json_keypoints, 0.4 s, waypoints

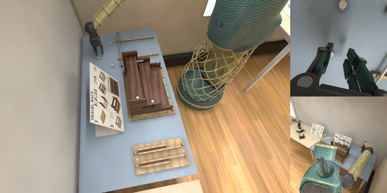R 967 -462 66, -1 1 -100, -94 35 1, 37. Base. Camera 1127 600 1059, -24 -43 -87, -87 50 0
{"arm": {"points": [969.0, -462.7, 185.8, 993.9, -471.7, 65.4, 941.0, -451.9, 66.2]}, "base": [0.0, 0.0, 0.000]}

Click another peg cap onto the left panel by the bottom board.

{"arm": {"points": [984.0, -464.7, 174.7, 1010.9, -474.7, 54.8, 957.8, -455.3, 54.6]}}
